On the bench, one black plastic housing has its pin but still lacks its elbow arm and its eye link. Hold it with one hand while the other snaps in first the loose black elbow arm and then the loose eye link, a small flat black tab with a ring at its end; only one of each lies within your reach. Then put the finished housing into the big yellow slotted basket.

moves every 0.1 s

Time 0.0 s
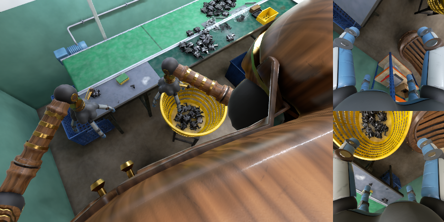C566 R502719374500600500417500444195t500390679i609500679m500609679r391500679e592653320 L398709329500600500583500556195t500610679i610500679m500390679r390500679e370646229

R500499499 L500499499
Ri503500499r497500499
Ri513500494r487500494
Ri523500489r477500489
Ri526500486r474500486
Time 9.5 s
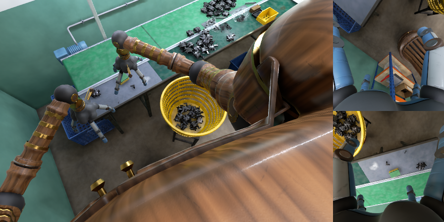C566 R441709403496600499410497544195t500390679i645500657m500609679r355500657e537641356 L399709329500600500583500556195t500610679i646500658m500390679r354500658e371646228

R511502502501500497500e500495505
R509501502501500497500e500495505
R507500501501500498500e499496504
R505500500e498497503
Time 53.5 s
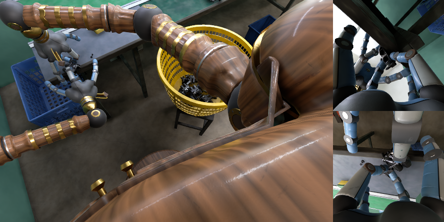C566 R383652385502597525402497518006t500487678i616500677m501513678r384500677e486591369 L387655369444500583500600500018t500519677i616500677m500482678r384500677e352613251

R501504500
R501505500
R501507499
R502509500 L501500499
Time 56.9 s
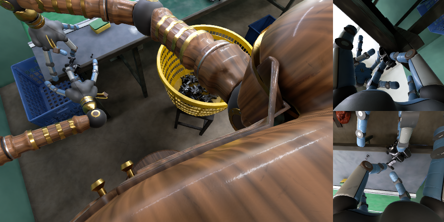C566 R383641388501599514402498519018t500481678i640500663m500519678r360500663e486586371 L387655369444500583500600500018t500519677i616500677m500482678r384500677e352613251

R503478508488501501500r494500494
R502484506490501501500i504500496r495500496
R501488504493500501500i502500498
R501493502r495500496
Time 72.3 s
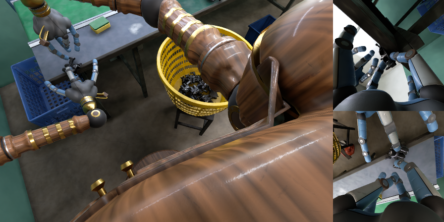C566 R390637385501600500420501560000t500526662i529503682m499529681r476502679e493582375 L387655369444500583500600500018t500519677i616500677m500482678r384500677e352613251

Rt500474517i505497450m501504452r491498453
Rt500476515i510498472m501499466r488499472
Ri508499491m500503483
Rt500495501i504500496m500504496r495500497
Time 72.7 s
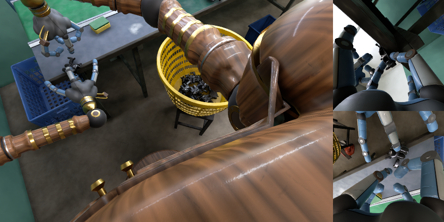C566 R390637385501600500420501560011t500502677i532500636m500533636r468500634e493582375 L387655369444500583500600500018t500519677i616500677m500482678r384500677e352613251

Ri502500496m500502496
R501500499499498500500t500498502m500500498
R500501499498496499500t500500501m500500499
R499501498496493498500
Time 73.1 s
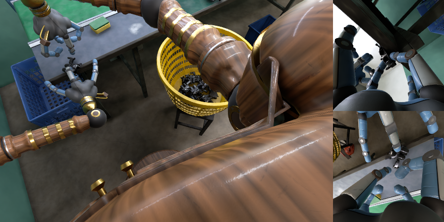C566 R390638385502600499418502558016t500499679i534500632m500534632r466500632e492582375 L387655369444500583500600500018t500519677i616500677m500482678r384500677e352613251

R499502497493490497500
R499503497492488497500
R499503497492487497500
R499503497492487497500
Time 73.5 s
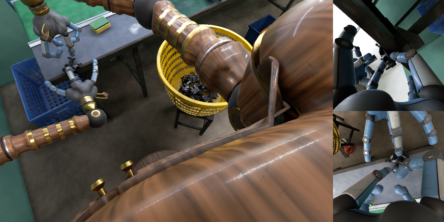C566 R390639384506599489411511544015t500500679i534500632m500534632r466500632e486581372 L387655369444500583500600500018t500519677i616500677m500482678r384500677e352613251

R499503497492487497500
R499503497492487497500
R499503498492487496500
R499506498493489496500
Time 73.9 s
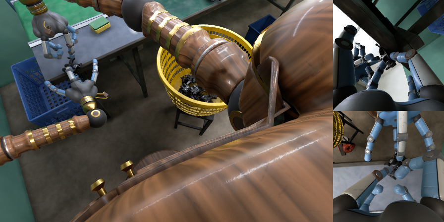C566 R389641383516596478404521521015t500500679i534500632m500534632r466500632e477579367 L387655369444500583500600500018t500519677i616500677m500482678r384500677e352613251

R500510497496492498500
R501512498498495499500
R501511499
R501508499
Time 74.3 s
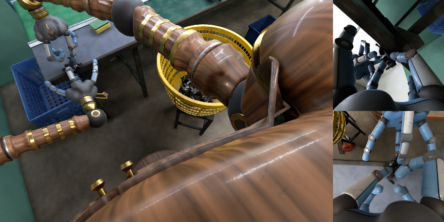C566 R388646382521594474404524512015t500500679i534500632m500534632r466500632e472580362 L387655369444500583500600500018t500519677i616500677m500482678r384500677e352613251

hold
hold
hold
hold
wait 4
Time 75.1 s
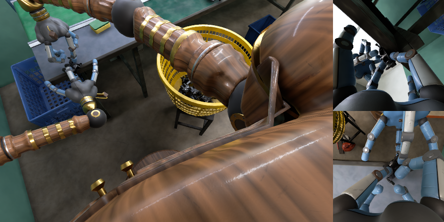C566 R388647382520595475404524512015t500500679i534500632m500534632r466500632e472580362 L387655369444500583500600500018t500519677i616500677m500482678r384500677e352613251

R503499500
hold
R502499499
hold
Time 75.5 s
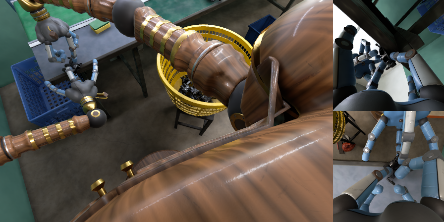C566 R389647382520595475404524512015t500500679i534500632m500534632r466500632e472580363 L387655369444500583500600500018t500519677i616500677m500482678r384500677e352613251

hold
R502502499
R502504499
R502505499
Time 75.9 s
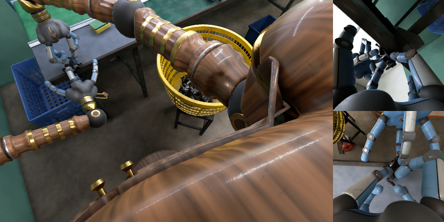C566 R389648382520595475404524512015t500500679i534500632m500534632r466500632e473581362 L387655369444500583500600500018t500519677i616500677m500482678r384500677e352613251

R501505499
R501505499
R502505499
R502505499
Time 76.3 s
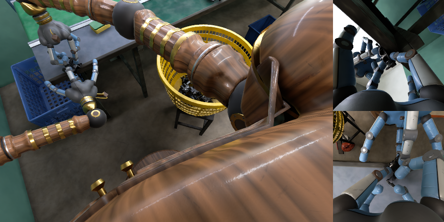C566 R389650382520595475404524512015t500500679i534500632m500534632r466500632e472582362 L387655369444500583500600500018t500519677i616500677m500482678r384500677e352613251

R502506499499499501500
R501508499e495500496
R501511499500500500500
R501513499
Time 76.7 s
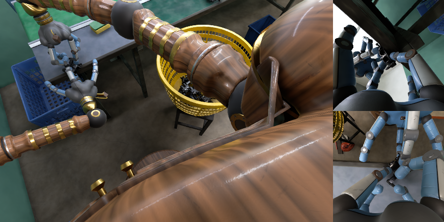C566 R388651382521594474404524511014t500500678i534500632m500534632r466500632e471582362 L386655369444500583500600500018t500519677i616500677m500482678r384500677e351613251

R501515499
R501517499
R501518499t500499501
R501519499
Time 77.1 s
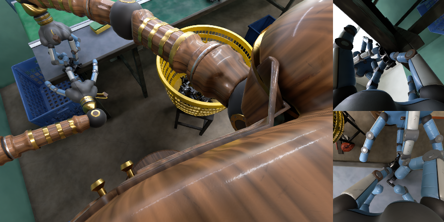C566 R388651383521594474404524511014t500501678i534500632m500534632r466500632e470582362 L386655369444500583500600500018t500519677i616500677m500482678r384500677e351613252

hold
Rt500498501
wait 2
Rt500497501
R501520499
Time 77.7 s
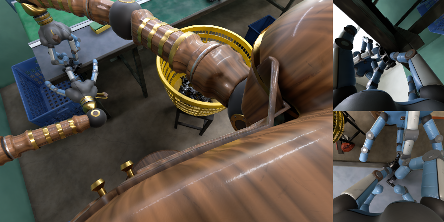C566 R388651383521594474404524511014t500500678i534500632m500534632r466500632e469581362 L386655370444500583500600500018t500519677i616500677m500482678r384500677e351613252

R501521499t500497502
R501522499t500499501
hold
Rt500498502
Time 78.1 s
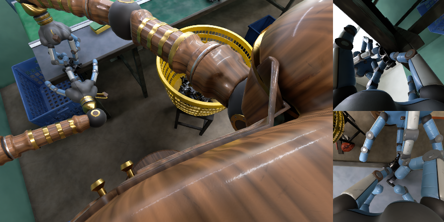C566 R388651383521594474404525511014t500501678i534500632m500534632r466500632e469581361 L386655370444500583500600500018t500519677i616500677m500482678r384500677e351613252

hold
Rt500497502
hold
R502523498
R502524498t500495502
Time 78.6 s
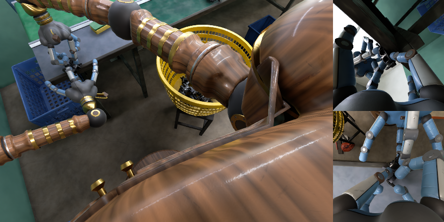C566 R388651383521594474404524511014t500501679i534500632m500534632r466500632e469581361 L386655370444500583500600500018t500519677i616500677m500482678r384500677e351613252

hold
R502525498t500494502
R502526498t500496501
R502527498
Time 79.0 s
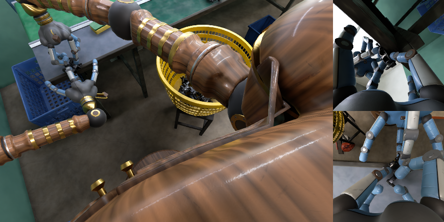C566 R388651383521594474404525511015t500500678i534500632m500534632r466500632e469581361 L386655370444500583500600500018t500519677i616500677m500482678r384500677e351613252

Rt500498501
hold
Rt500497502
hold
R501526499
R501523499t500497503
R501520499
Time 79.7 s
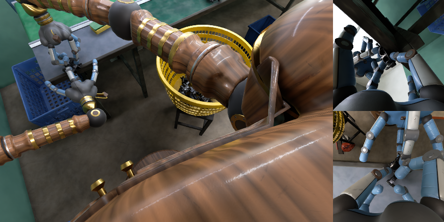C566 R388651383521594474404525511014t500501678i534500632m500534632r466500632e469581361 L386655370444500583500600500018t500519677i616500677m500482678r384500677e351613252

R501516498t500498502
R502511498t500495503
R502506498
R501501498
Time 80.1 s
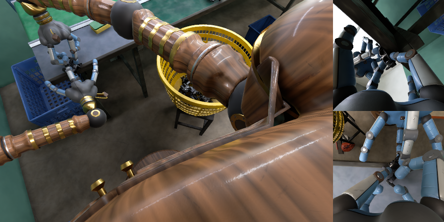C566 R389650382521594474404524511015t500500679i534500632m500534632r466500632e471582362 L386654369444500583500600500018t500519677i616500677m500482678r384500677e352613251

R501496499t500494503
R500491499
R500489500t500500499
R500490500t500504497
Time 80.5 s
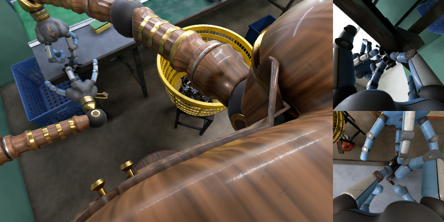C566 R388647382520594474404524512018t500496681i534500632m500534632r466500632e471580362 L387654369444500583500600500018t500519677i616500677m500482678r384500677e352613251

R500493500t500504497
R500495499
Rt500501500
hold
hold
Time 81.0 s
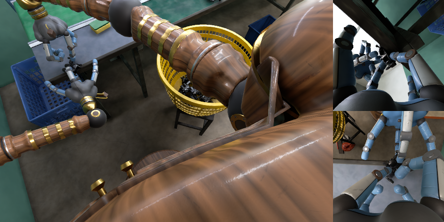C566 R388645382520594474404524511015t500500679i534500632m500534632r466500632e471579361 L387654369444500583500600500018t500519677i616500677m500482678r384500677e352613251

hold
hold
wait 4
R503502500498504500500
R504504500497508499500
